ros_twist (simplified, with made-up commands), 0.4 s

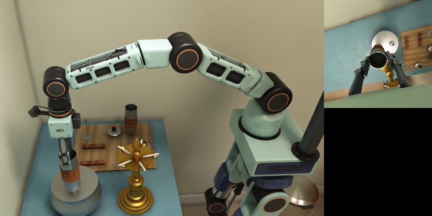R 690 94 289, 0 1 -100, 3 -100 -1, 56. Base. Camera 511 828 1053, -12 -78 -61, -99 10 6

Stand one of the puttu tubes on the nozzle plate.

twist: {linear: {x: 0.002, y: -0.003, z: -0.014}, angular: {x: 0.00, y: 0.00, z: 0.00}}
gripper: {position: 0.043}
cmd_vel: {linear: {x: 0.000, y: 0.000}, angular: {z: 0.000}}
